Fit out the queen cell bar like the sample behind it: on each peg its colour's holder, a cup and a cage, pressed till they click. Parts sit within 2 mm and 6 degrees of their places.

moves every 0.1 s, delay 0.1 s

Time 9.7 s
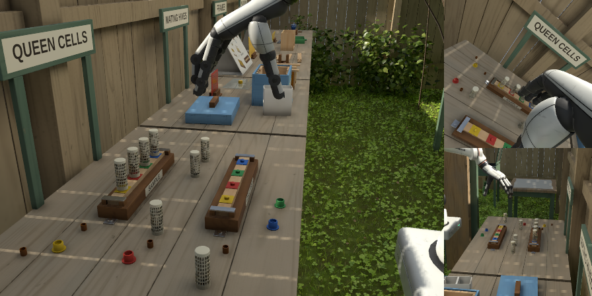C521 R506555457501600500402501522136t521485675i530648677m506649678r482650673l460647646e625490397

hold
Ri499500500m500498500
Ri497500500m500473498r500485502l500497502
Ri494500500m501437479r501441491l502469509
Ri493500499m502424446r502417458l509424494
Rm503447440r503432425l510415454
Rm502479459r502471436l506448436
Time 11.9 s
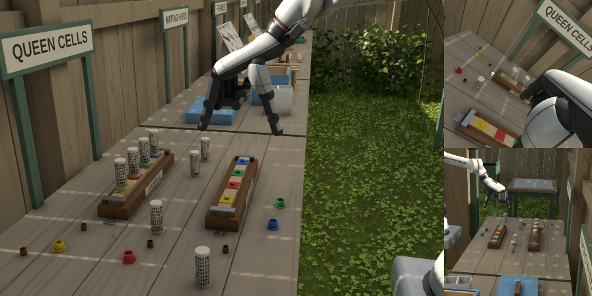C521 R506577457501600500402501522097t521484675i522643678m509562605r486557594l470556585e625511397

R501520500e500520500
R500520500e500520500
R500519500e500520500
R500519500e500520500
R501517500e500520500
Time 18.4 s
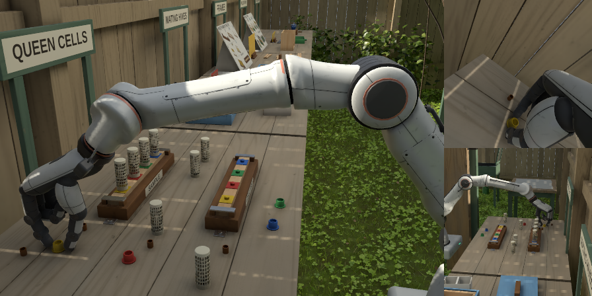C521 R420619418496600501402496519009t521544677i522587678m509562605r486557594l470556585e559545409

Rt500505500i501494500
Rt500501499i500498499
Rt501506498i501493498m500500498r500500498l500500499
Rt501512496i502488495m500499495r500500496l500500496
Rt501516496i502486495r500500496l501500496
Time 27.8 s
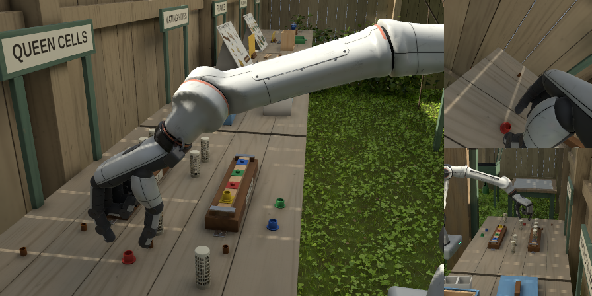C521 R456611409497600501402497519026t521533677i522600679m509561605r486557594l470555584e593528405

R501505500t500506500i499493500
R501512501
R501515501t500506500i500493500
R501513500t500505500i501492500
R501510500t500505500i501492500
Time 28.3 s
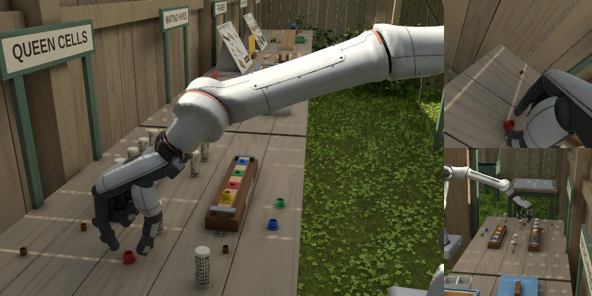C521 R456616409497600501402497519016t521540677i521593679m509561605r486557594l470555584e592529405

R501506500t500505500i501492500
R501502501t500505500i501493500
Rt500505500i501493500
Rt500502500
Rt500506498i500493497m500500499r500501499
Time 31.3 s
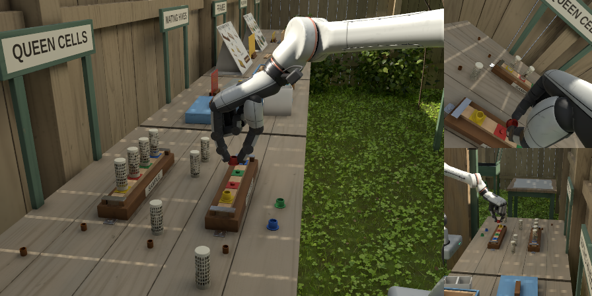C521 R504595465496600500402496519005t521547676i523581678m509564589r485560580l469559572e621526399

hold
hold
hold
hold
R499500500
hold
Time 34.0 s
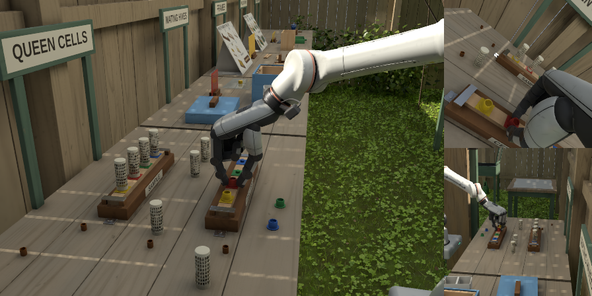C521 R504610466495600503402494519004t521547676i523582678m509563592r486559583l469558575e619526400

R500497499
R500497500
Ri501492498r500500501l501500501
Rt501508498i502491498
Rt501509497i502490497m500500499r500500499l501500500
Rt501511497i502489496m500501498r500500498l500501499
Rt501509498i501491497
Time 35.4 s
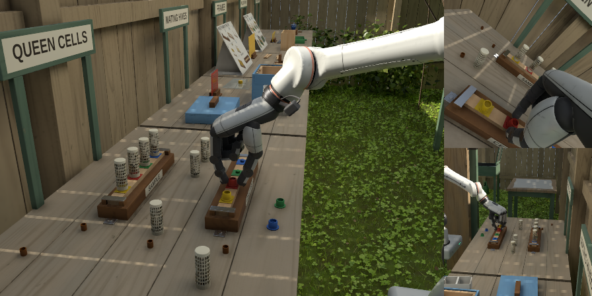C521 R504607466495600502402495519009t521543677i523584678m510562596r486559586l469557578e620526400

R508475498500497500500t501489500i499514500l500500502
R524481496499490499500t500494500m499501505r500500503l500500502
R538493494499483499500t500499500m499500503r500500503l500500502
R543509493499480499500m499500503l500500502
R543521492498481499500m500500503r500499502l500500502
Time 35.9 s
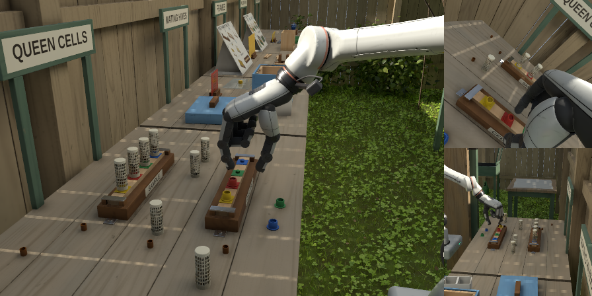C521 R513599464495600502400495505027t521533677i522599678m509563602r486559590l469557581e623527395

R535525494498485499500r500499502l501500502
R526522495499490498500m500500502
R517517497499494498500r500499502l501499501
R511511498l500499501
R505505499m500500501
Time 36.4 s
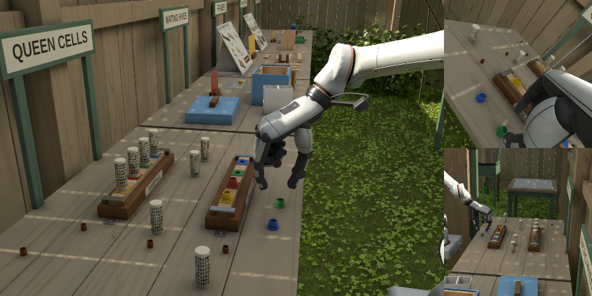C521 R530610461495600500402495481026t521533677i522600678m509562605r486558593l470556584e624528390

hold
hold
hold
R500507500500500499500t500505500i499494500
R500514501
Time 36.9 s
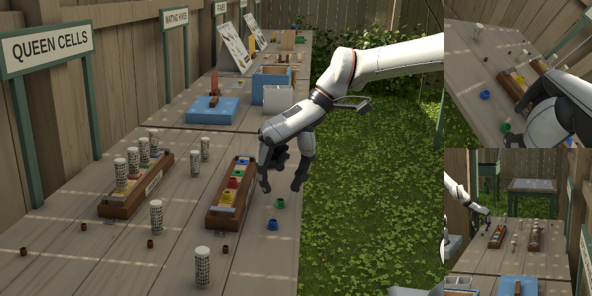C521 R531611461496600499402495480026t521533677i522600678m509562605r486557594l469556584e624528390

R500516501t500505500i500493499
R500513500t500504500i500493499
R501509500500500500500t500504500i500494500
R501506500t500504500
R500503500t500504500i501495500
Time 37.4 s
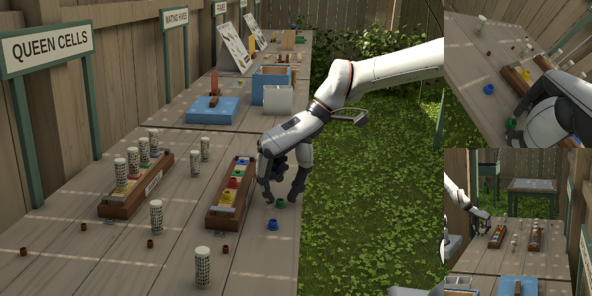C521 R531618461497600499402496480014t522541677i522590678m509562606r486557594l469556584e622527392

Rt500504500i501494500
Rt500504500i501494500
Rt499504500i500495500
Rt500501500
Rt500505498i500494498m500500499r500500499
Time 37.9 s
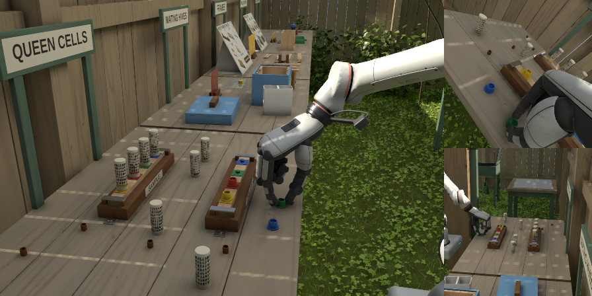C521 R531619461497600499402496480006t521546677i523583679m509562606r486557594l469556584e622527392

Rt501511497i502489496m500499495r500500496l501501496
Rt502515496i503486495
R500499500i502487495m500500495r500500496l501501496
R500496500t502516495i502486495m500500495r500500496l501501497
R500492501r500500496l501501497
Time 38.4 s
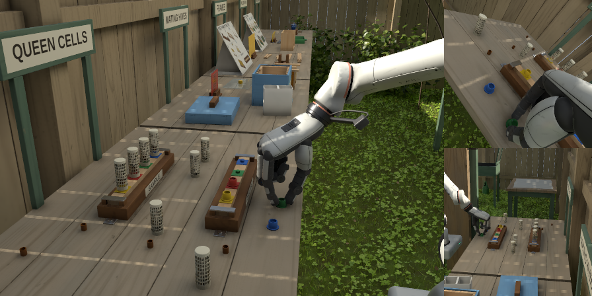C521 R531619461497600499402496480003t521547676i523581678m509562601r486557590l470557580e622527392

R496483504500501500500m500500496r500501496l500501497
R491475508500504500500t501515496m500500496r499501496l500501497
R483469516500509500500
R475467523500514500500m500500496r499501496l500501497
R468468530500518500500
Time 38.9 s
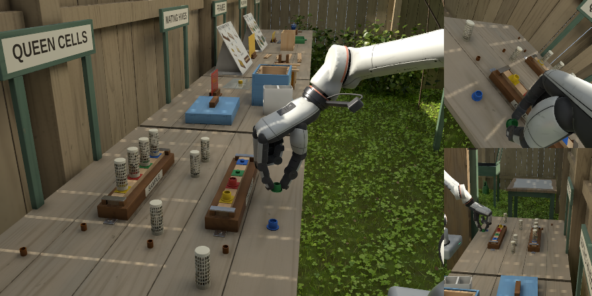C521 R526607466497600499401497490003t521547676i523581678m509562594r486558583l470559575e621527395

R465472532500519500500t502515496m500501496l500501498
R469480529501515501500r500502498
R475487524502511501500
R483493516501507501500
R489497510501504501500
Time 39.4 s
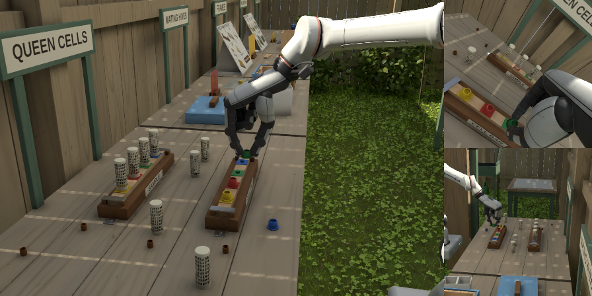C521 R509595481498600499402498517004t521547676i523581678m509563590r486560580l469560573e613526405

R496499505
hold
hold
hold
R499508500
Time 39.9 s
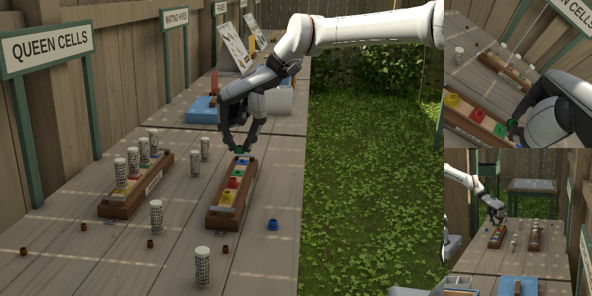C521 R507595483497600500402497519004t521547676i523581678m509563589r486560580l469560573e613526405

R498516500500500501500
R498522500
R500520500
R500516500t503516496i502487496m500501499r500501499
R500512500
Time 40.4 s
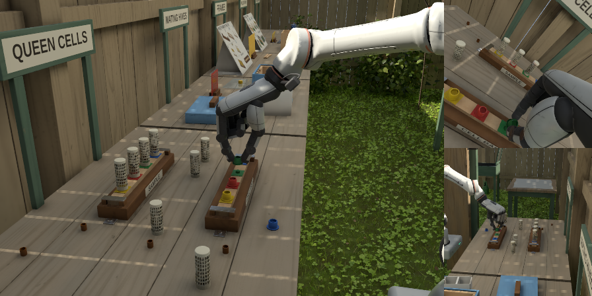C521 R507603483496600500402497519004t521547676i523581678m509563589r486560580l469560573e612526406

R501508499
R501506500
R500509500
R500515500
R500517499
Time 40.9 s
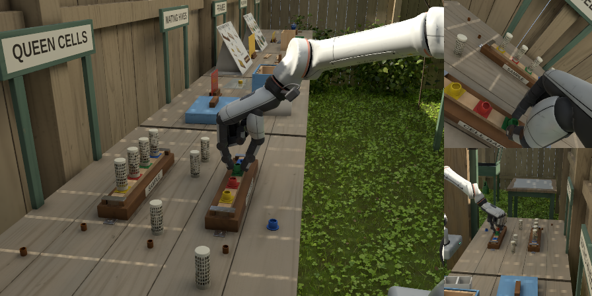C521 R507608483496600500402496519004t522548677i523582678m509564589r486561579l469560573e611526407

R500519500
R499522500t500514496i502485495
R500524500t500511497i502489496m500500501r499501500
R500525500t500506498i501494498m500499503r500500502l501499501
R500522500m500499505r500499504l501498503
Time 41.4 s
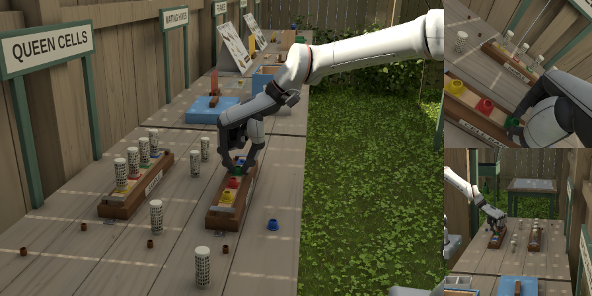C521 R507610483495600501402495520005t522547676i523581678m509564589r486561579l469560573e611526407

R500511499m500499505r500498505l501498504
R500500499m500499505r500499504
R499497500
R500496500t500506499r500500502l501499502
Rt500508498
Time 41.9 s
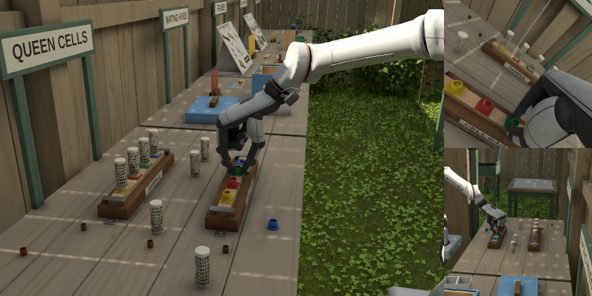C521 R507609483497600500402497519004t522546676i523581678m509562596r486559585l469558577e611526407

Rt500509498i501492498r499500500l501500500
Rt500510498m500500499r500500498
Rt500511498i501490497m500500498l500501498
R500498500t500509498i501492498
R500499500t500503499i500497499m500500501r499500500l500500501
R500500500t500499500i500501500r500500501
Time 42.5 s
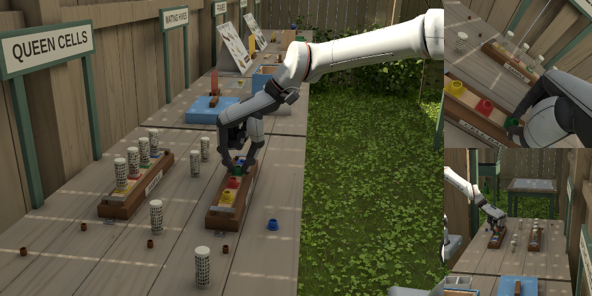C521 R507609483496600500402496519005t522546677i523581679m509562595r486559584l469558577e611526407

Rt500499500i500502500r500500501
Rt500498500i500502500
R501495499i500503500
R501488498500499500500t500495499i499507499m500500501r500500502l501499501
R503479493500497500500t500490500i499513500m500500503r500498504l501499503
R506475485500493500500t500489500i499514500r500498504l501498504
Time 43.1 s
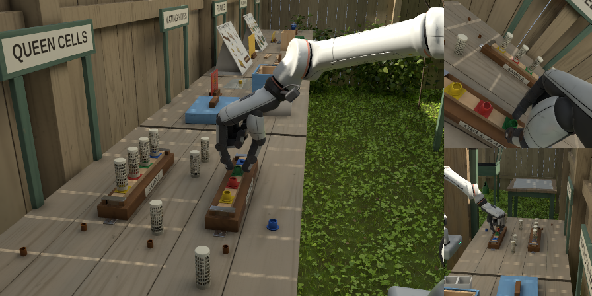C521 R507607483496600500402496519010t522542677i523585678m510562597r486559586l469557578e612526406

R512480471500484500500t500494500m499500503r500498504
R517491458500476500500t500499500m499500503r500500503l500500503
R519504451499472499500m499500503r500500503l500500502
R519513450499471499500m500500503l500500502
R519520450498472499500m500500503
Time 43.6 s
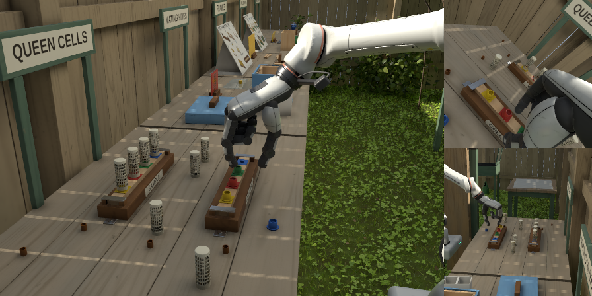C521 R515600463496600500402496481026t521533677i522600678m509562602r486557593l469555584e619526398

R520522449498474499500
R517519456498479499500m500500502
R514515465498485499500
R509510477498491499500
R506506485
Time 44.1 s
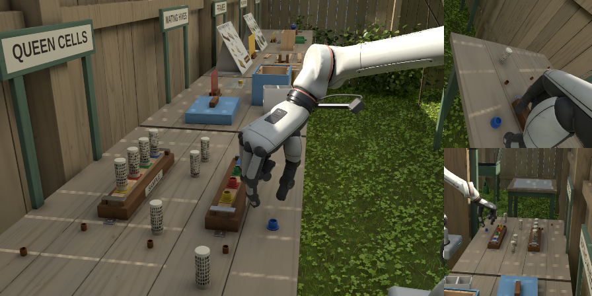C521 R524610440496600499416496446026t522534677i522600678m509562605r486557593l469555584e625527394

R503503493
hold
R500500500
hold
R500501500t500503500i500497500
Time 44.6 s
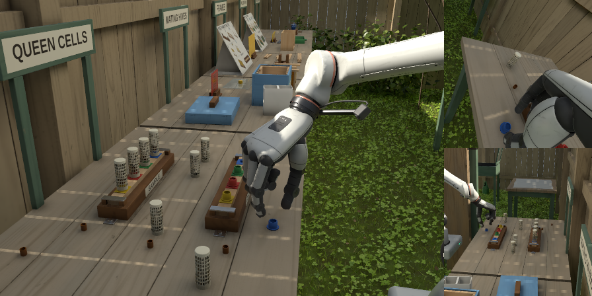C521 R524611438497600497417496444026t522534677i522600678m509562605r486557593l469555584e625527393

R500507500t500505500i500495500
R500513500500499500500t500505500
R501515500t500505500i500495500
R501514501t500504500i500495500
R500510500t500504500i500495500
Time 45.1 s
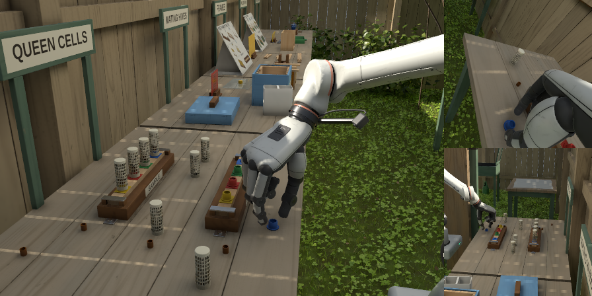C521 R525616437497600497418496444017t522540677i522594678m509562605r486557593l469555584e624527395

R500506500t500504500i500494500
R501503500t500504500i500494500
Rt499504500i500494500
Rt499505500i500494500
Rt499505500i500494500
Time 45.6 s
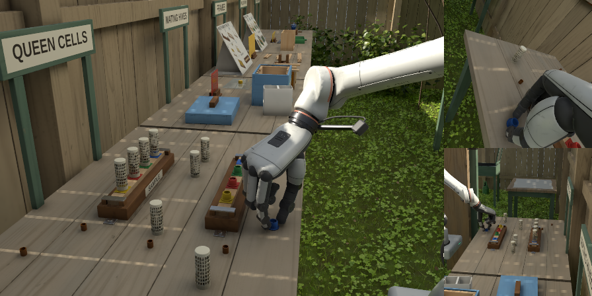C521 R525619438497600497417496444006t521546677i522585679m509562605r486557593l469555584e624527395

Rt500501499i500498499
Rt501506498i501493497m500500498r500501499l501501499
Rt502512496i502488495m500499495r500500496l501501496
Rt502516495i503486495r500500496
R500499500i502487496m500500495r500500496l501501496
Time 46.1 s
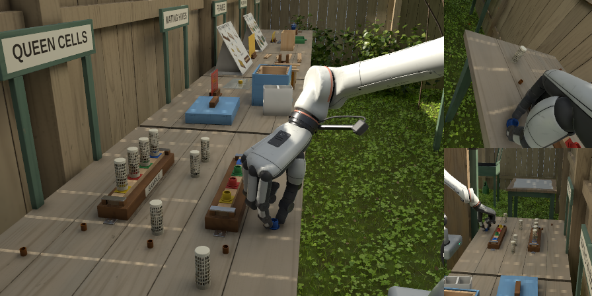C521 R525619438497600497418496444003t522547676i523582678m509562602r486557591l470556582e624527395

R500496500m500500495r500500496l501501496
R500492502500501500500t501514496r500500496
R498485508500503500500i502485495m500500496r499501496l500501497
R496478517500506500500m500500496r499501496l500501497
R494475532500512500500
